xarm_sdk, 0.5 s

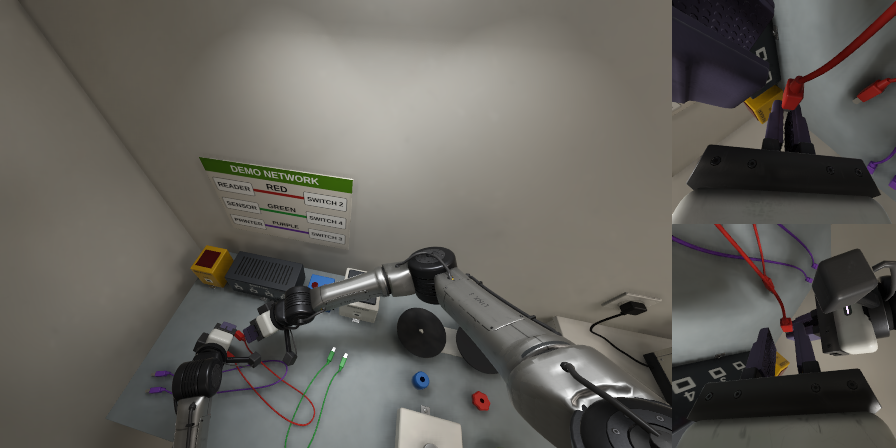R 525 9 135, 31 72 -62, -22 69 69, 25. L 582 68 118, 67 -39 -63, -23 70 -68, 7. Base. Head -36 50. Camera 222 -45 838, 52 -38 -76, -59 -81 0
right.set_servo_cartesian([525.2, 8.5, 134.6, 131.7, 21.8, 175.1])
right.set_gripper_position(227)
left.set_servo_cartesian([582.3, 67.8, 117.7, -133.0, 22.1, -139.6])
left.set_gripper_position(62)
base.move(0.0, 0.0, 0.0)
head.move(-36.2, 49.6)

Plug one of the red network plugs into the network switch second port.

right.set_servo_cartesian([526.9, 14.5, 131.9, 131.0, 21.7, 175.1])
left.set_servo_cartesian([581.6, 66.5, 119.7, -131.0, 21.1, -139.3])
left.set_gripper_position(2)
base.move(-0.1, -0.1, 0.0)
